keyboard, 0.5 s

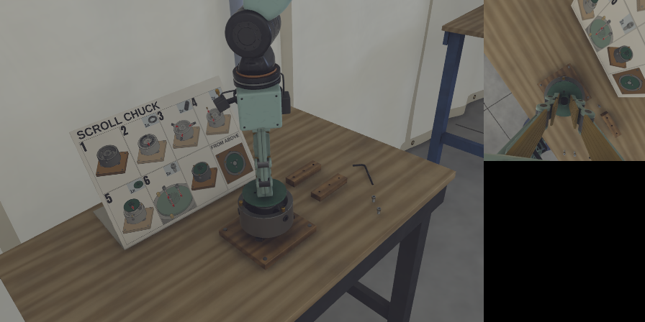R 1 582 783, 0 100 0, -3 0 100, 28. Camera 1597, -5 56 83, 100 8 0

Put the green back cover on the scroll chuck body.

> d1 f15 e1 x8
